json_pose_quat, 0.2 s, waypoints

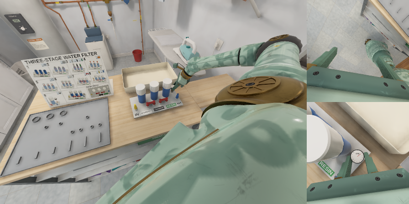R 382 -521 66, 36 20 -91, 48 -88 0, 34. L 317 466 334, 0 0 -100, 0 -100 0, 110. Base. Head -43 52. Camera 98 -51 575, 44 -42 -79, -69 -73 0
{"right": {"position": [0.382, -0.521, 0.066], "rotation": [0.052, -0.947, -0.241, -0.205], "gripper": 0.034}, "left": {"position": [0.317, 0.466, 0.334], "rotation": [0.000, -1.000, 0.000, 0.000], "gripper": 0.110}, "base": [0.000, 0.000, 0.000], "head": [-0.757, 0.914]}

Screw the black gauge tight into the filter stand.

{"right": {"position": [0.384, -0.521, 0.067], "rotation": [0.054, -0.946, -0.240, -0.209], "gripper": 0.049}, "left": {"position": [0.318, 0.466, 0.334]}, "head": [-0.755, 0.914]}
